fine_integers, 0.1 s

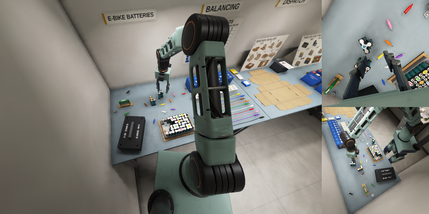R 569 188 132, -1 0 -100, -17 -99 1, 54. Base. Camera -9 142 752, 56 6 -83, 10 -99 0
56875,18800,13223,31251,-2632,-170,5392,0,0,0

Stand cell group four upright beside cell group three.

60253,20159,12324,31377,-858,104,5392,3,-3,0
